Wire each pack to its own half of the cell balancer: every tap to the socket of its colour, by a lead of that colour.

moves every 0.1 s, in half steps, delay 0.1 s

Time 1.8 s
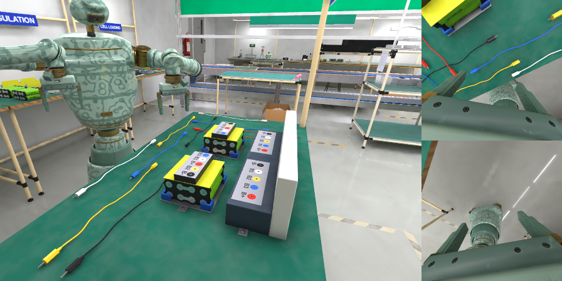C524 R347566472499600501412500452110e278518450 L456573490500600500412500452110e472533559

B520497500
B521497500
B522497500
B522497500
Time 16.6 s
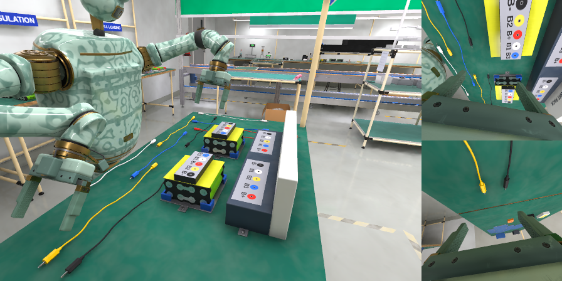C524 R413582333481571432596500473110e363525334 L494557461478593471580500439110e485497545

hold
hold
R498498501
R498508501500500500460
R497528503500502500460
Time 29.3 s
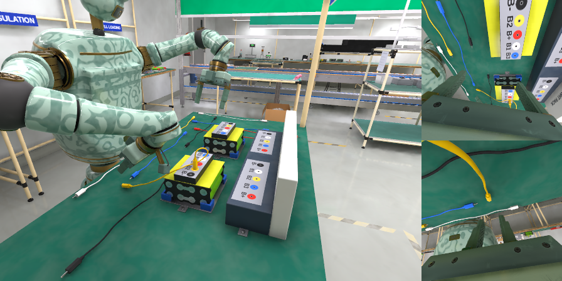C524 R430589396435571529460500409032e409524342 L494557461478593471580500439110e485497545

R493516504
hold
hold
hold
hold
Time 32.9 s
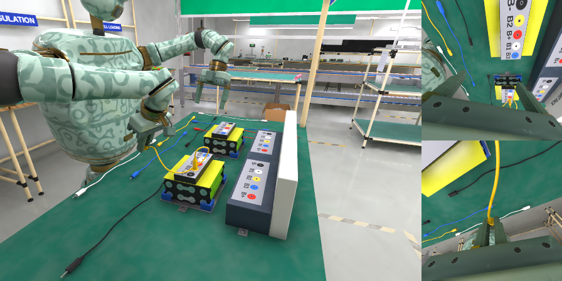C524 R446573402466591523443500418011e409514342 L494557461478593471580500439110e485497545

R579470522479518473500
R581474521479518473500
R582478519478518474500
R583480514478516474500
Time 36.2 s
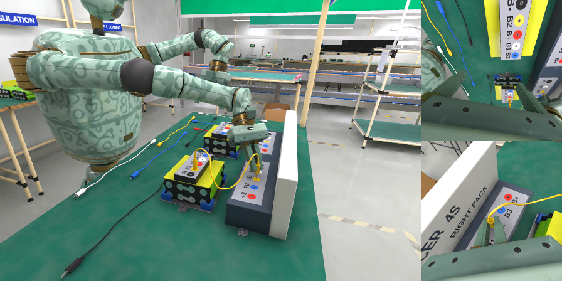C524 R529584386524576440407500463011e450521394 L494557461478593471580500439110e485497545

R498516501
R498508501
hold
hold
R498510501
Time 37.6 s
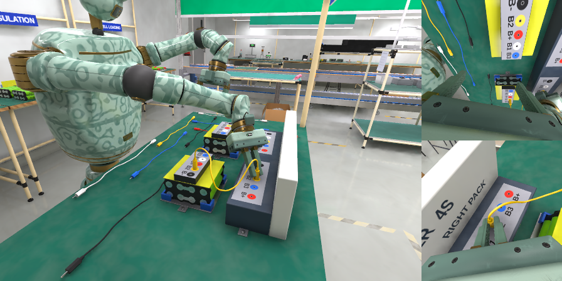C524 R529588386524575438407500463011e450526397 L493557461478593471579500439110e485497545

R498500501
R498496501
hold
hold
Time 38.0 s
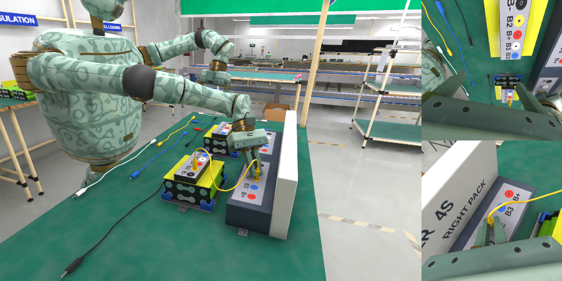C524 R529588386524576440407500463011e450525396 L494557461478593471580500439110e485497545

R498496501500500500512
hold
hold
hold
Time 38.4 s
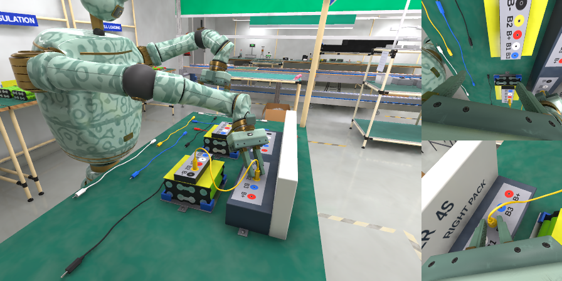C524 R529587386524576440407500463023e450525396 L494557461478593471580500439110e485497545

hold
hold
R495492515
R490486532
R492482546e504480517
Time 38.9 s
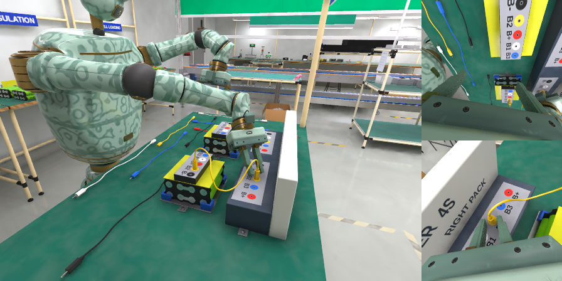C524 R528586388524576440407500463023e450524396 L494557461478593471580500439110e485497545

R494480558
R490458569500500500500
R477438572502498499500
R453436559506492500500
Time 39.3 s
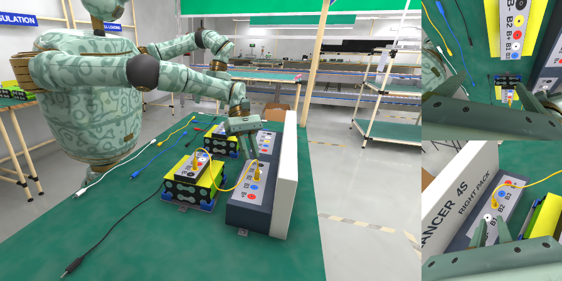C524 R526579402524576440407500463023e451519400 L494557461478593471580500439110e485497545

R427448538510486505509
R415470515516480510500
R414490497520476512500
R424502488522472513500
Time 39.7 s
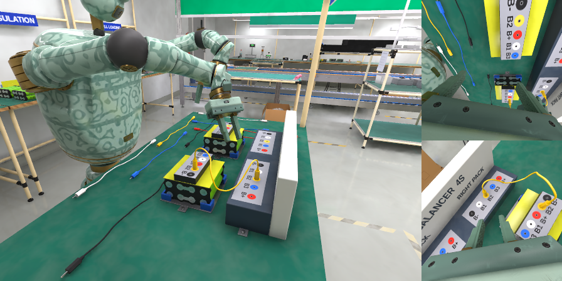C524 R511570408528582450413500451032e447505389 L494557461478593471579500439110e485497545

R434506488521472516500
R438508489520472517500
R440508488518472518500
R440508488518472518500
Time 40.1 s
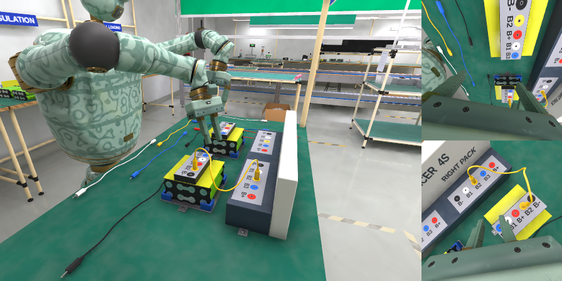C524 R496571406528591470425500433032e438503370 L494557461478593471580500439110e485497545

R440508488517472520500
R440508488515470521500
R441508490514470520500
R440508488514472520500
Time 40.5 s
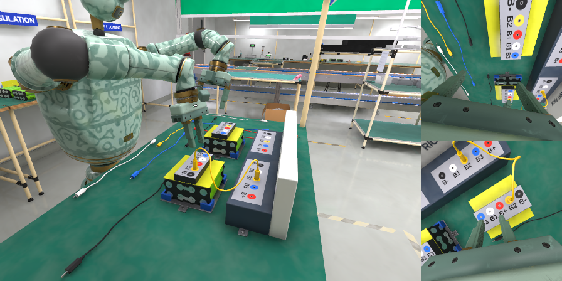C524 R484572404519597486442500419032e428507357 L494557461478593471580500439110e485497545

R440506488514472522500
R440506488512470524500
R440508488510470523500
R443508488507472523500
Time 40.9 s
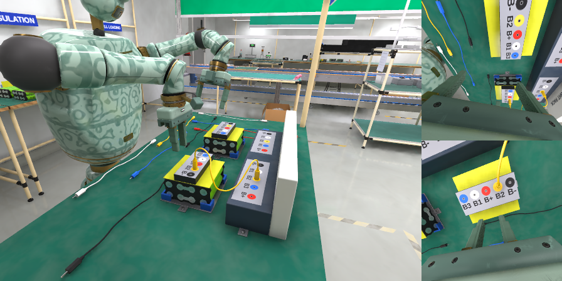C524 R471574401505600498462501408032e420510349 L494557461478593471580500439110e485497545

R441506490507472523500
R441506490505472525500
R441506490504472526500
R441506490504472526500
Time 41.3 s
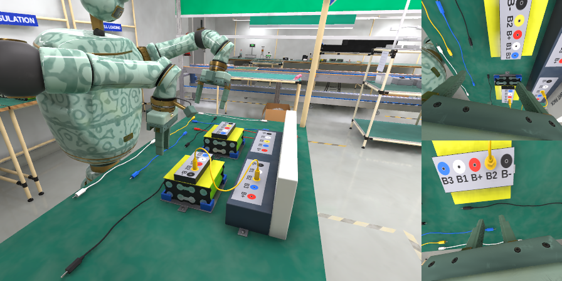C524 R458575399487599502483500402032e415511346 L494557461478593471580500439110e485497545

R441506490502472524500
R440506491501470526500
R441506490498470525500
R444506490497472524500
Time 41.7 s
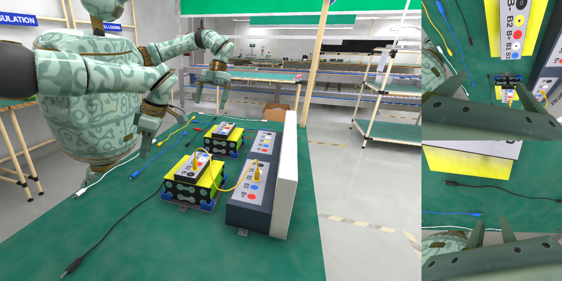C524 R445577396469595499505500400032e413512345 L494557461478593471580500439110e485497545

R443504491497472524500
R441506490495472525500
R441506490494472524500
R441506490491470523500
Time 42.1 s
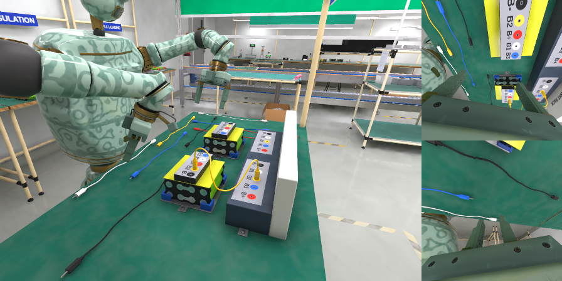C524 R432578394454588487526500404032e414511345 L494557461478593471580500439110e485497545

R443508491491470523500
R440512491491472523500
R436514489490472522500
R423522487488472520500e519522513
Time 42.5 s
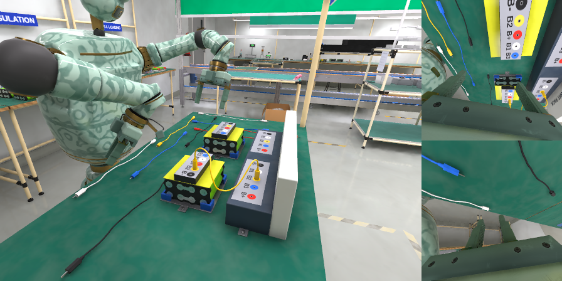C524 R419581392444577470547500412032e418511348 L494557461478593471580500439110e485497545

R415530486489474518500e515536508
R420536487490482513500e507544502
R436536489494490508500
R452532493
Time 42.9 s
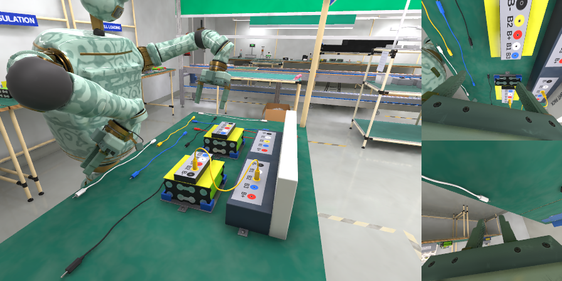C524 R402588388442568455561500421032e421518349 L494557461478593471579500439110e485497545

R469524495
R485512497
R494504500
hold
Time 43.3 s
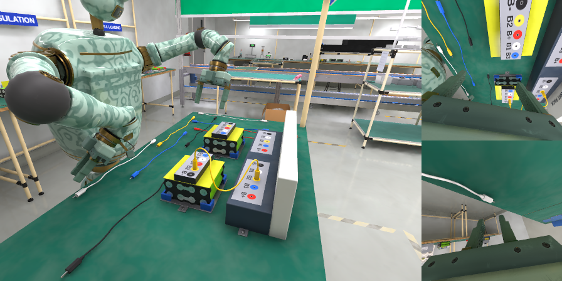C524 R396592387442567454562500422032e419524348 L494557461478593471580500439110e485497545

hold
hold
R498516501500502500503
R495534504500506500500
R494544502500508500500
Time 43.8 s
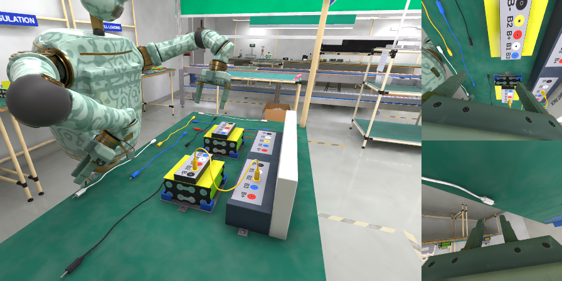C524 R396595388441567455561500421035e419525348 L494557461478593471580500439110e485497545

R496544501499508498500
R498538501e492536499
R500530500
R500522500
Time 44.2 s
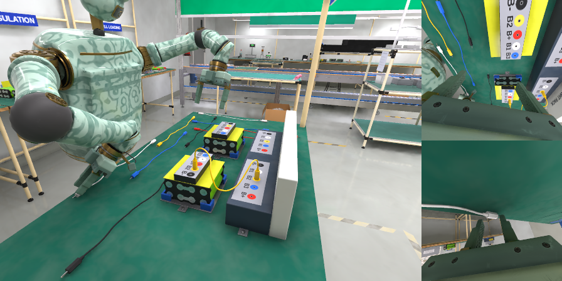C524 R396604388439567457557500418035e418533348 L494557461478593471580500439110e485497545

R498514501
R498508501
R498508501502500499466
hold
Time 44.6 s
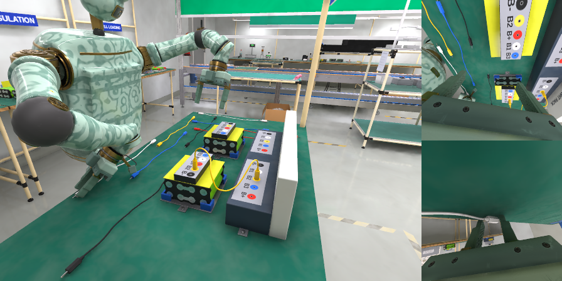C524 R396605388439566457558500418034e417535348 L494557461478593471580500439110e485497545

hold
R499508498
hold
hold
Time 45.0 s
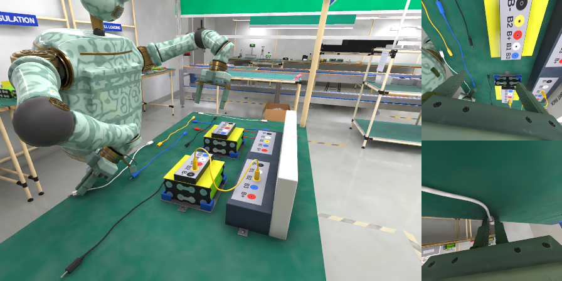C524 R396605388439566457558500418013e418535348 L494557461478593471580500439110e485497545

hold
hold
R500484500
R506456500502502496500
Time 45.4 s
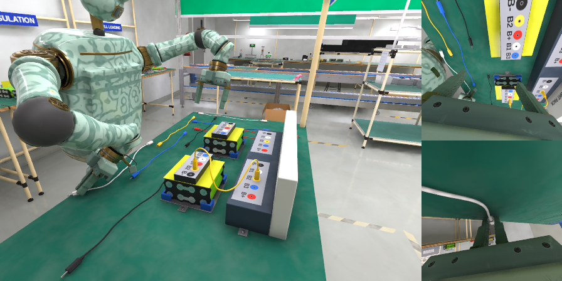C524 R396605388439566457558500418013e418535348 L494557461478593471580500439110e485497545

R525428505506504492500
R545416509510504487500
R557430512513506478500e476442484
R566448512518508472500e462460477
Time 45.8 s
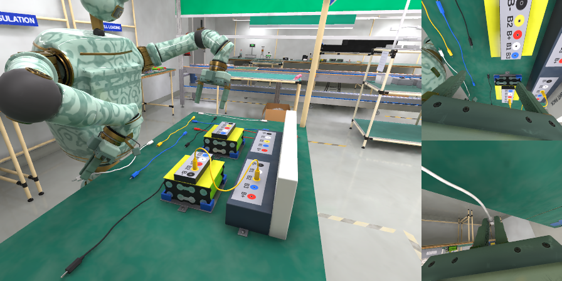C524 R403590389444574463555500417013e416523346 L494557461478593471580500439110e485497545

R564464511519508470500
R563472512518510469500
R563478512518510469500
R564480511517508467500
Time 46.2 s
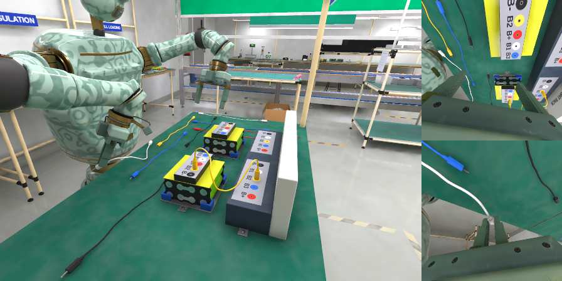C524 R417583392461589478549500413013e408516342 L494557461478593471580500439110e485497545

R563480509517510467500
R563480512517510467500
R563480512515508466500
R563482512515508466500
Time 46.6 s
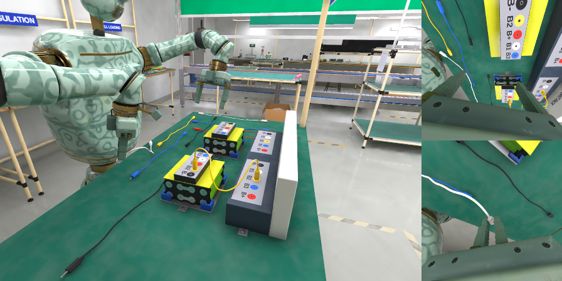C524 R432578395483598492543500410013e402516339 L494557461478593471580500439110e485497545

R563482512515510466500
R563480512514510464500
R563480512514510464500
R563480512513510466500
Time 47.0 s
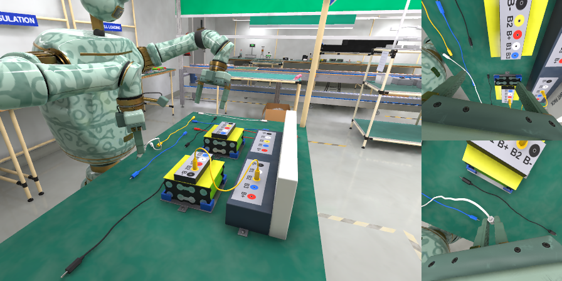C524 R446574397509600503536500407013e398518337 L494557461478593471580500439110e485497545

R563482512513508466500
R563482512511508464500
R563482512511510464500
R566480512510510462500
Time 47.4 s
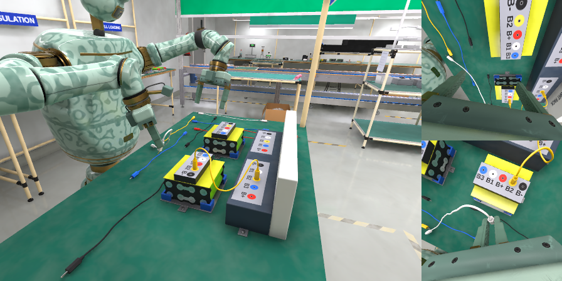C524 R460570400535593511530500405013e396521337 L494557461478593471580500439110e485497545

R570480514510510462500
R574480516509510464500
R577490513507508471500
R576502509506506479500
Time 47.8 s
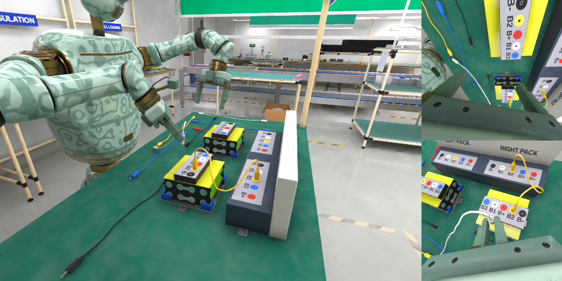C524 R476566403559580513522499403013e399525337 L494557461478593471580500439110e485497545

R561520503502504487500
R540530500
R521530500
R510522499502500499500
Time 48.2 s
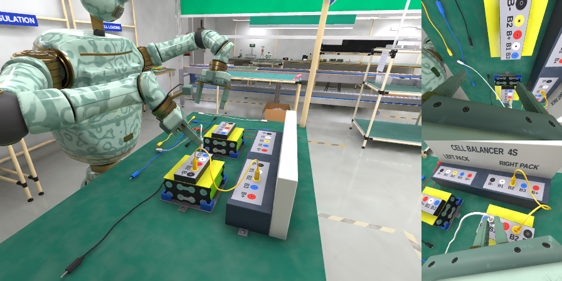C524 R488570403565575513520500402013e405531340 L494557461478593471580500439110e485497545

R504512499
R500506500
hold
hold
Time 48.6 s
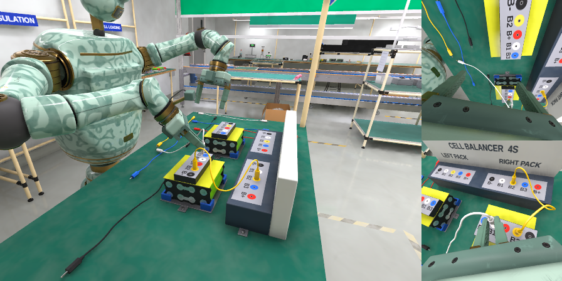C524 R489573403565574513520500402013e405533341 L494557461478593471579500439110e485497545

hold
R497506497
R498514494
R499522496
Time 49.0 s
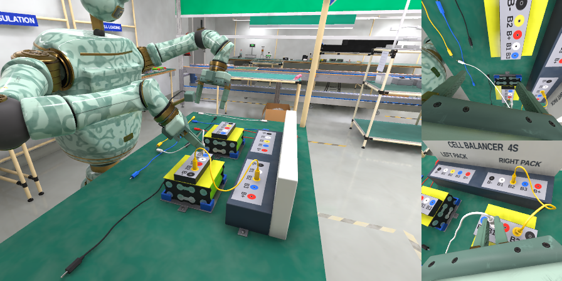C524 R489574402565575513520500402013e405533341 L494557461478593471580500439110e485497545

R499526498
R498518501
hold
hold
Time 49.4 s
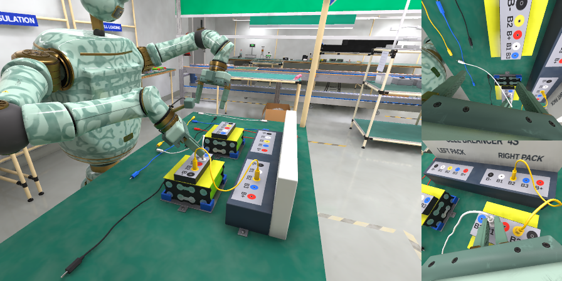C524 R489578402566574514520500402013e404535341 L494557461478593471580500439110e485497545

hold
R499510498
R499518498
R499522498
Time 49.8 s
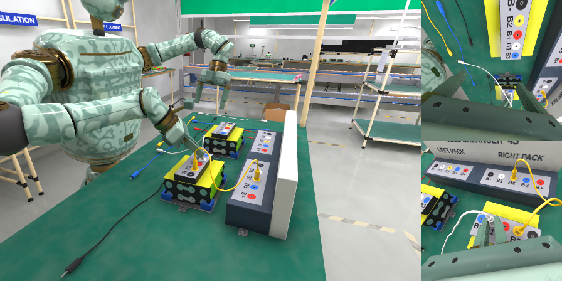C524 R489579402566574514520500402013e404536341 L494557461478593471580500439110e485497545

R500526500
R499522498
R499524498
hold
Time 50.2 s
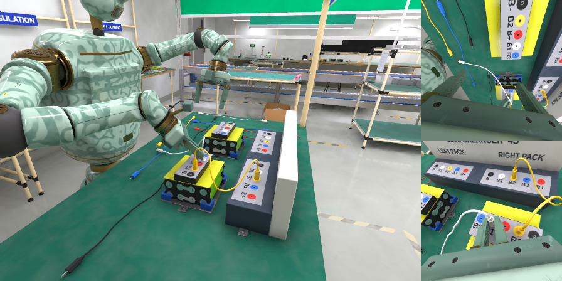C524 R489580402567573514520500402013e403537341 L493557461478593471580500439110e485497545

hold
R499514498
R499506498
R499502498
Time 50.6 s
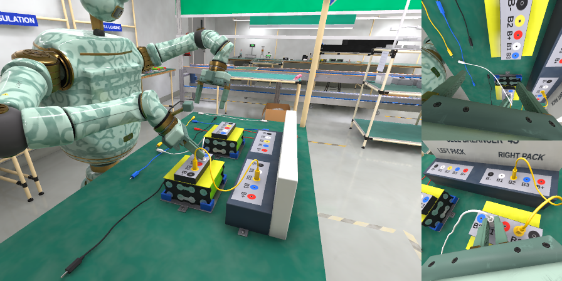C524 R489580402567573514520500402013e403537341 L494557461478593471580500439110e485497545

R499498498498500504500
hold
hold
R499496498498500501510
